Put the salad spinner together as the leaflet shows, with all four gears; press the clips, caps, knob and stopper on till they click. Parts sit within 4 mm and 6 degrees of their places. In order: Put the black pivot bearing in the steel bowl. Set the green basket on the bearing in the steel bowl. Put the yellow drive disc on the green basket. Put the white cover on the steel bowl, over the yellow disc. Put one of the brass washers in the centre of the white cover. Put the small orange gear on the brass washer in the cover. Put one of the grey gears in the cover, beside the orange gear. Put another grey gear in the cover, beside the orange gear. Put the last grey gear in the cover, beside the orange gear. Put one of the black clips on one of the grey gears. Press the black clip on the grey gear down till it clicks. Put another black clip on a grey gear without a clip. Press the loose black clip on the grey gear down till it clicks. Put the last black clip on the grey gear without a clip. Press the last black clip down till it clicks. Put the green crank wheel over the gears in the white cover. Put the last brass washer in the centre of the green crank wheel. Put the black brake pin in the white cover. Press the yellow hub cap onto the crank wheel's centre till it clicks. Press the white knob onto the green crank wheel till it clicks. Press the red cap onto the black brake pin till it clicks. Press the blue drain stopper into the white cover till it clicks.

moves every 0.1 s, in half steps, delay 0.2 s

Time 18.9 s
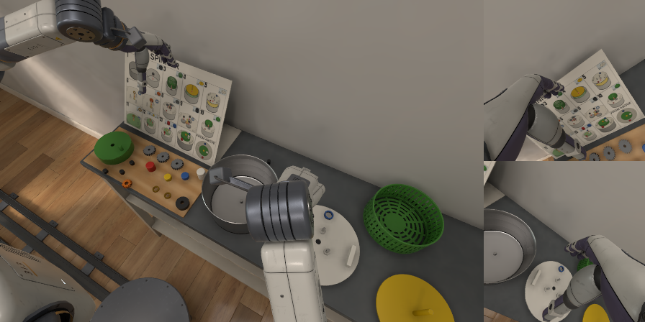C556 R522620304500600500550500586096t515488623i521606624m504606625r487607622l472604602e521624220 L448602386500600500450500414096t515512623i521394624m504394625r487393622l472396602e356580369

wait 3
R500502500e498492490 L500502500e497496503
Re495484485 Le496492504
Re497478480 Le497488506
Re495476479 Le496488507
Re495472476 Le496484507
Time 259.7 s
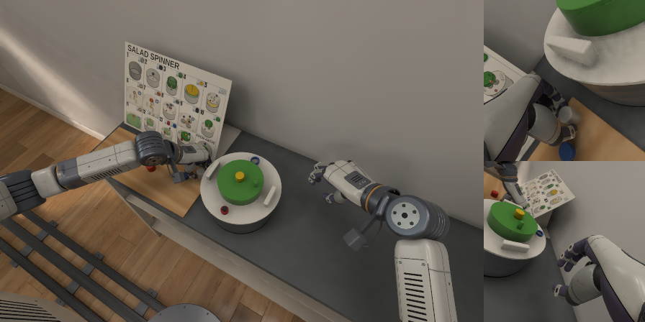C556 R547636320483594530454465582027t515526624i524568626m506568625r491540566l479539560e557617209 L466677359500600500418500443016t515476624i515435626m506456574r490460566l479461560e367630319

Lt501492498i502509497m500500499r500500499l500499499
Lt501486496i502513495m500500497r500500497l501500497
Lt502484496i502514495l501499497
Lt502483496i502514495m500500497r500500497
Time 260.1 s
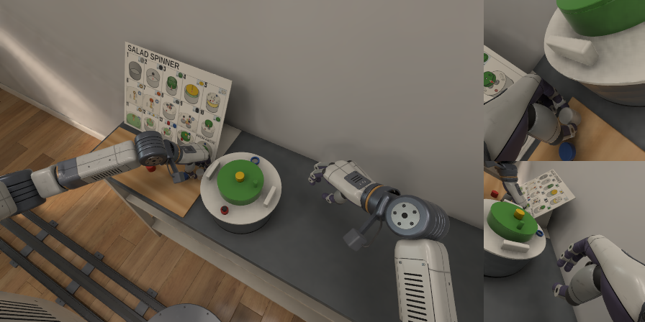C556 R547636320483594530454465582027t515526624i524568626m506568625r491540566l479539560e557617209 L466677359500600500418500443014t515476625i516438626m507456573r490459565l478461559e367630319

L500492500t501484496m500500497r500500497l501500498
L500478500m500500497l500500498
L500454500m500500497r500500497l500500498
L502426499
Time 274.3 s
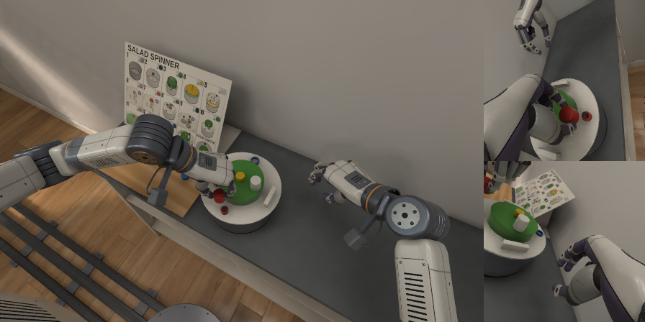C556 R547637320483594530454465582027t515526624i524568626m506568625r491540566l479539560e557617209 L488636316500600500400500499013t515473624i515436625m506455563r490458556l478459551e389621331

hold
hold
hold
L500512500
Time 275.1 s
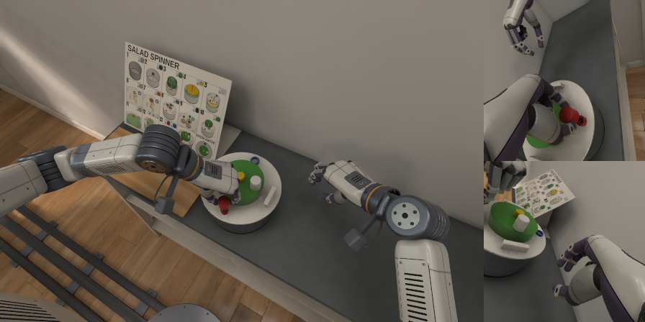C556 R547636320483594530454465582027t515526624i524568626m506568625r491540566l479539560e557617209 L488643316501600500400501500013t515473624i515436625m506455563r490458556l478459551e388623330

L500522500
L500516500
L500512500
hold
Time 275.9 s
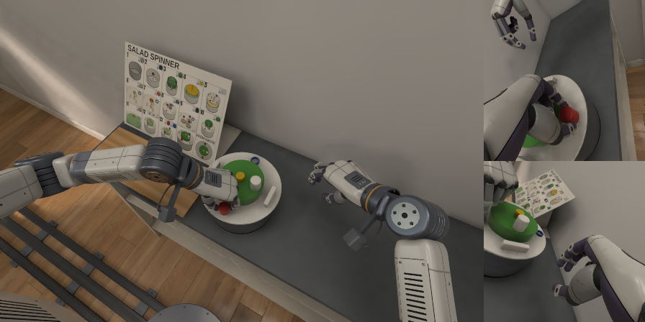C556 R547636320483594530454465582027t515526624i524568626m506568625r491540566l479539560e557617209 L488649315502600500400502500013t515473624i515436625m506455563r490458556l478459551e385625328

L500510500t504463484i507537481
L500512500t505462484l501500500
L500514500
L500516500i507537481
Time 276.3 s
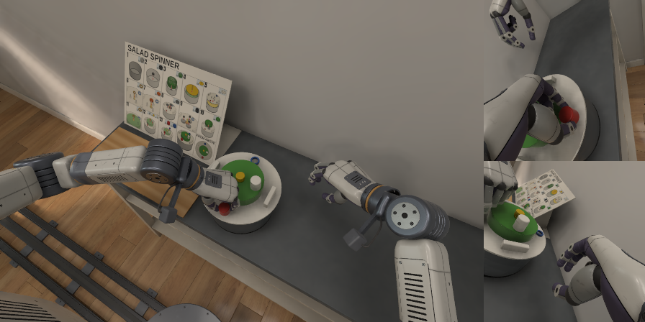C556 R547636320483594530454465582027t515526624i524568626m506568625r491540566l479539560e557617209 L488650316502600500400502500012t515473624i515437625m506455563r490457556l478458551e385625327

L500520500
L500524500
L500526500
L500528500
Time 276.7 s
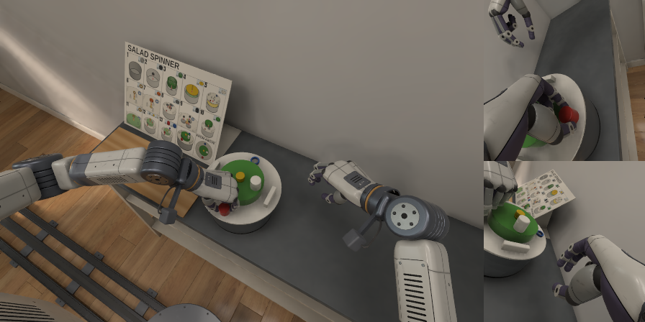C556 R547636320483594530454465582027t515526624i524568626m506568625r491540566l479539560e557617209 L488651316503600501400503500012t515473624i516437625m506455563r490457556l478458551e384626327

hold
hold
hold
L500510500
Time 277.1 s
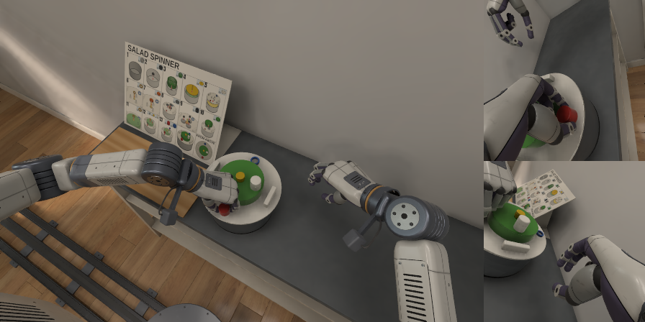C556 R547636320483594530454465582027t515526624i524568626m506568625r491540566l479539560e557617209 L488652316503600501400503500012t515473624i516437625m506455563r490457556l478458551e384626327

L500500500
L500498500
L500496500
L500494500
L500492500
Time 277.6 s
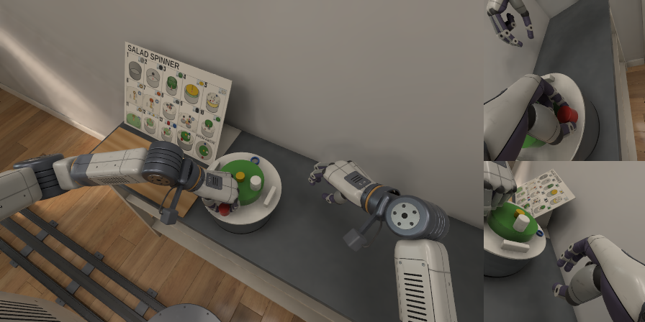C556 R547637321483594530454465582027t515526624i524568626m506568625r491540566l479539560e557617209 L488652316502600500400502500012t515473624i516437625m506455563r490457556l478458551e385626327

L502492499
L502492499
hold
hold
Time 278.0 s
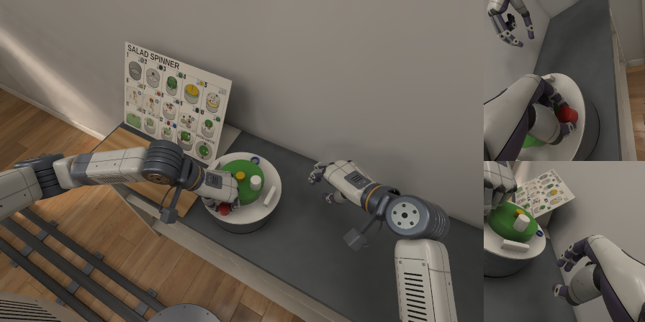C556 R547636321483594530454465582027t515526624i524568626m506568625r491540566l479539560e557617209 L488651316502600500400502500012t515473624i516437625m506455563r490457556l478458551e385626327

hold
L499504498t503470489i505528488
L499510498t501489497i501510497
Lt500501500i500499500
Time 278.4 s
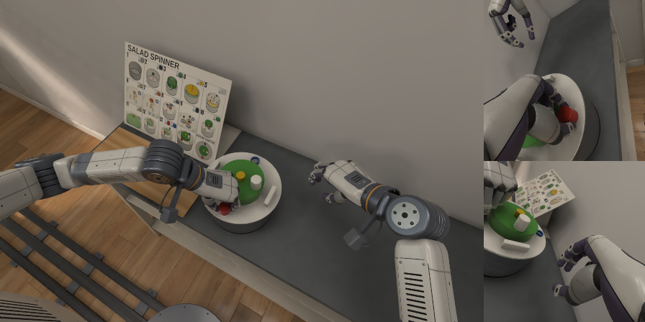C556 R547636321483594530454465582027t515526624i524568626m506568625r491540566l479539560e557617209 L488651316502600500400502500012t515473624i515437625m506455563r490457556l478458551e385626327

Lt500503500i500497500
Lt501505500i501495500
Lt501505500i501493500m500500502r500501502l500501501
Lt501502500i500495500m500500506r500502507l501502505
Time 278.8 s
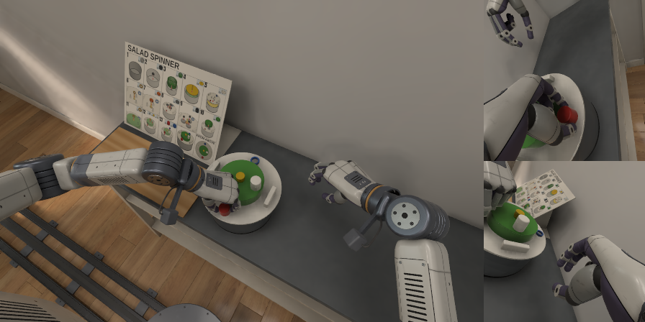C556 R547636320483594530454465582027t515526624i524568626m506568625r491540566l479539560e557617209 L488652315502600500400502500018t514477624i515433625m506455563r490457556l478458551e385626327

L500494500t500506500i499491500r500502506l500501504
L500478500m500500506r500501503l500501502
L495458507500498500500m500501505r500500502l500500502
L485444518500494500500m500501505r500500502
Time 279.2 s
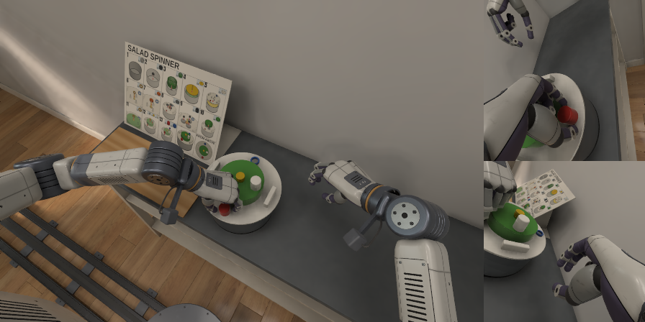C556 R547636320483594530454465582027t515526624i524568626m506568625r491540566l479539560e557617209 L488650315502600500400502500029t515483624i515423625m506455569r490460562l478460555e385625327

L468444537500488500500
L452452556500480500500r500500502l500500502
L438466573501474502500r500500502
L433482580499472503500
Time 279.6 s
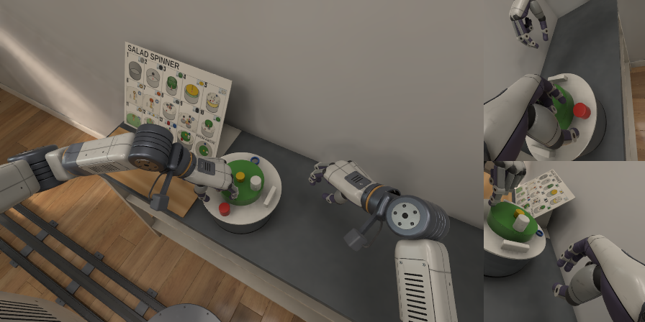C556 R547636320483594530454465582027t515526624i524568626m506568625r491540566l479539560e557617209 L483640322502600501400502492030t515485624i515422625m506457574r490460565l478460558e381621331

L432502581498472501500l501500501
L432520579500472500500
L435538575501472502500
L442554568499472503500
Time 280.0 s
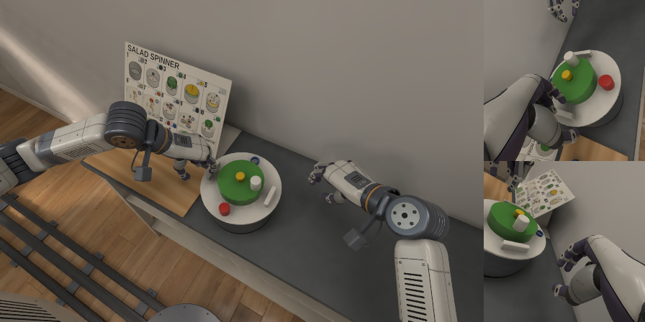C556 R547636320483594530454465582027t515526624i524568626m506568625r491540566l479539560e557617209 L469639338501600500404502473030t515485624i515422625m506457574r490460566l479460559e366617330

L450570561498472501500
L457582553500472500500
L460588546501474502500
L464590542501474502500
